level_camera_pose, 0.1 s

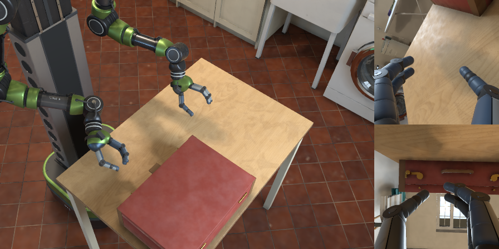R -187 1219 769, 69 40 -59, 61 11 79, 26, tips 0 -22 145, 12 21 147, -12 21 147. L 107 1228 1060, 65 54 -53, -68 73 -9, 83, tips 0 51 146, 12 -48 147, -12 -49 147. Base. Camera 1323, 4 79 62, 100 -5 0
R453805442569540441561511579026t500500500i500500500m500500500 L527807515565554447432573491083t500500500i500500500m500500500 B500500500

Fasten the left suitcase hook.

R452805440570541441567490573028t500499500 L522808510567551446432572483075t500496500i500505500m500505500
